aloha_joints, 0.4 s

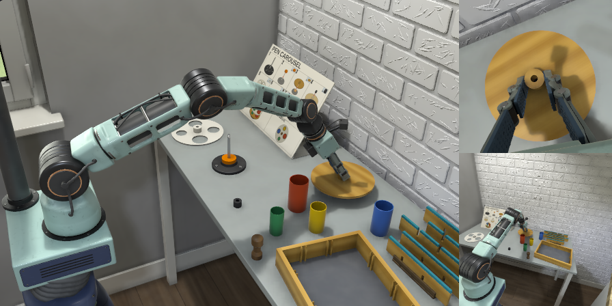R joints 6 63 20 59 140 -31 34, 832 24 73, 54 -5 -84, -10 -100 0, 30. Torso joints 431. Base. Camera -19 -1025 958, 35 77 -53, 91 -41 0
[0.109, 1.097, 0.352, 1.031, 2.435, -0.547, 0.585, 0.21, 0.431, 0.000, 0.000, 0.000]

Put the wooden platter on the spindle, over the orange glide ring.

[0.141, 0.927, 0.431, 1.146, 2.449, -0.621, 0.550, 0.16, 0.431, 0.000, 0.000, 0.000]
